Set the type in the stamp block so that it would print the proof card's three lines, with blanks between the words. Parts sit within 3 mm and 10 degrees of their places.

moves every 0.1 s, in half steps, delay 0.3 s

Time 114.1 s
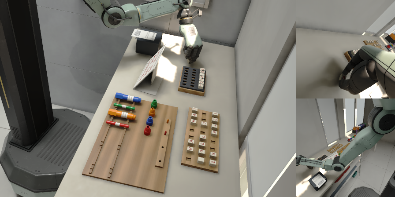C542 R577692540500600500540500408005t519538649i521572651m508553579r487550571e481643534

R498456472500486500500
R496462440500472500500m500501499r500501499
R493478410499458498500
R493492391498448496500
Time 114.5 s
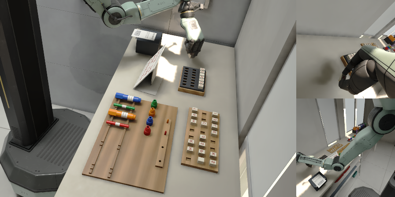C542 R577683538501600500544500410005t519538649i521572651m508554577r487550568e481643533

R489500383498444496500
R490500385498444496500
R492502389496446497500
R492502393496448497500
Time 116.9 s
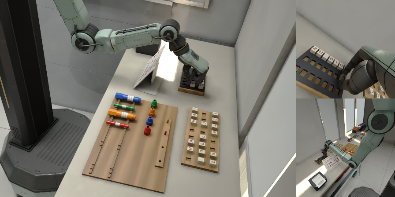C542 R574688487505600498597494475006t519538649i521572651m508554576r487551567e459658504

R498504501t500499500i500501500
R498504501
R496502502t500499500
R496500500t500499500i500501500
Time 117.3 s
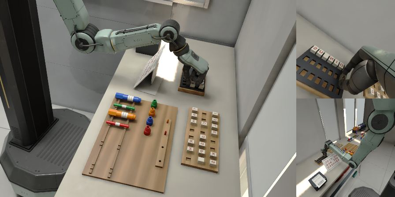C542 R574688487505600499597495475006t519538649i521573651m508554576r487551567e459657504

R497496499t500497500i500502500
R500478500t500495500i499506499m500498503r500499503
R501460493t500497500i499506499m500499504r500497507
R503460463498500501500t501500500i499503499m500499509r500498509
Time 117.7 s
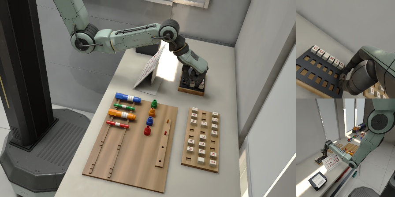C542 R573688487505600499597495475009t519536649i521575651m508554576r487551567e459658504

R505472427495500503500m500501506r500498507
R509486401495500503500t500501500i500498500m500500504r500500505
R509496387495500504500m500500503r500500503
R509498383493500503500
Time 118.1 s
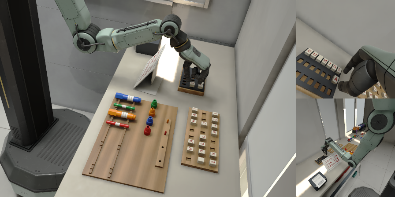C542 R573681482505600498597495475014t519533649i520580650m508553583r487549575e461657503

R509498383493500503500t500502500i500499500m499500505r500500501
R510500385493500503500t500503499i500497499m499500503
R510500385493500503500t501507498i501493498m499500500r500500498
R509500383490500502500t500501500i500499500m500500501r500500501
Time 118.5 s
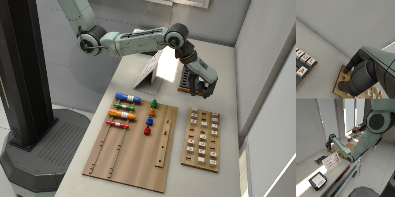C542 R575680453501600493597497476012t519534649i520578650m508553587r487548579e469651491

R507498384490500502500t500503500i500497500m500500499r500500499
R508498386492500502500t500507499i501494499m501500496r500500497
R510500385492500502500t500498501i500501501m500500501r500500501
R510500385493500503500r500500502
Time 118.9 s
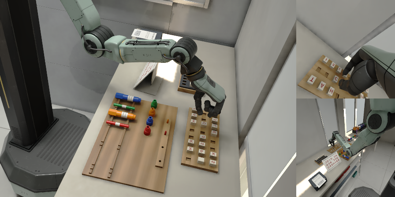C542 R577680427498599487597499476007t520538648i521575650m508552589r487548579e476644479

R509500387493500503500i499505501m500500503
R509510401492500502500m500500501
R507522421494500501500t500499500
R504532456496500500500
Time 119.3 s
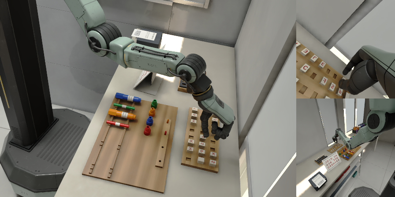C542 R579680401495598483597501476008t520537649i521576650m508552589r487548580e483631465

R502538486
R503528501
R502510504
hold
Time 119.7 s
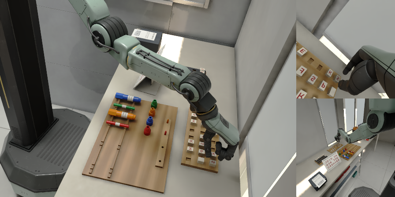C542 R580687390494598481597501476009t520536649i521576650m508552590r487549580e486623458

hold
R502506499
R503516501
R503518501
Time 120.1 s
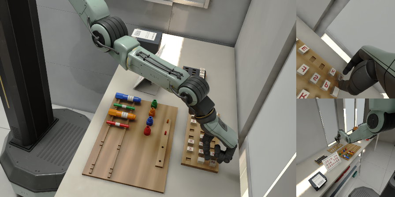C542 R580688390495598480597500476009t520536649i521576650m508552590r487549580e486623458

R501516502t500503500i500499500
R500510500t500506500i501496500
hold
Rt500502499i500498499
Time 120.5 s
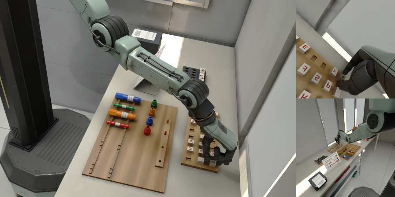C542 R580691390495598480597500476009t520536649i521576650m508552590r487549580e487622458

Rt501506498i501494498m500500498r500500498
Rt501511496i501489496m500500496r500500496
Rt501513496i501488496
Rm500500496r500500496
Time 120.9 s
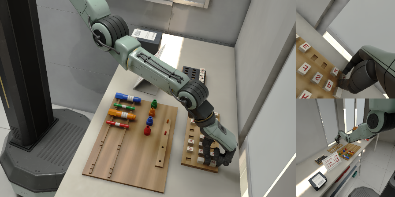C542 R580692390495598480597500476006t520539649i521574650m508552589r487549579e487622458

R498498501m500500496r500500497
R498482501m500500496r500500497
R500466500m500500496r500501497
R500454504
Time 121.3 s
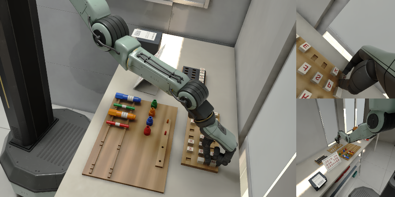C542 R580692390495598480597500476004t520540648i521574650m508553585r487549575e487622458

R501452515500494500500m500500496r500501497
R499462549500478500500
R497478588500464500500m500500497r500501497
R495492611500454500500m500501498
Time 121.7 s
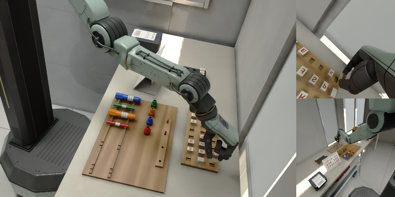C542 R580684391495598480597500477004t520540648i521574650m508553580r487550571e486624459

R495498620501450502500
R496502623503448501500m500501499r500501499
R496502623503446501500
R496502623503446501500
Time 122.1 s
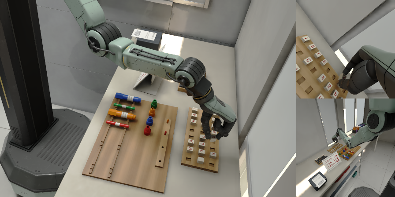C542 R580680410502598478600499505005t519540648i521574650m508553577r487551568e481633466

R494502624503446501500
R497502625503446501500
R497502625503448501500
R496502623503448501500
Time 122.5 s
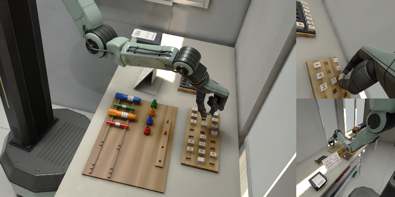C542 R579679437510598481590500544005t519540648i521574650m508554576r486552567e478641475

R496504623503446501500
R496502623503446501500
R496500623503448501500
R498500623503448501500
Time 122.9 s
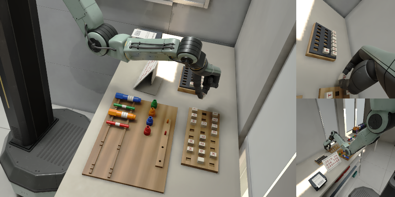C542 R578680465516598486566500575005t519540648i521574650m508554576r486552567e478644482

R498500623503446501500
R498502623501446502500
R498502623501446502500
R498500623503448501500
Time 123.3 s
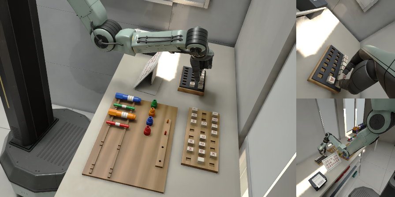C542 R578680492520598494531500595005t519540648i521574650m508554576r486552567e481643490

R498500623503448501500
R498504618503450501500
R498512607503454501500
R498532572501468502500
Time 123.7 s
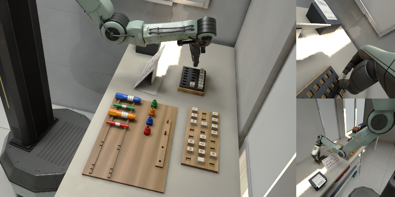C542 R577680519521598502491500600005t519540648i521574650m508554576r486552567e489640499

R499548536500484500500
R499550512
R498542501502500499500
R499528498
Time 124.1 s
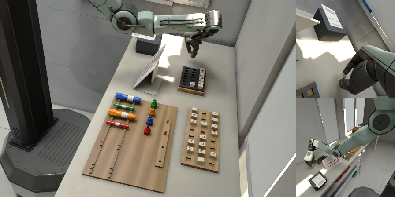C542 R577685539518598508463499593005t519540648i521574650m508554576r486552567e497633509

R502518499
hold
hold
R499504498
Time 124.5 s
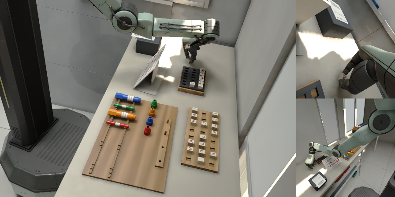C542 R577694540518598509462499592005t519540648i521574649m508554576r486552567e497633509

hold
Rt502509498i501491498
Rt501503499i501497499
Rt500499500i500501500
hold
Rt500499500
R500500500t500499500i500501500
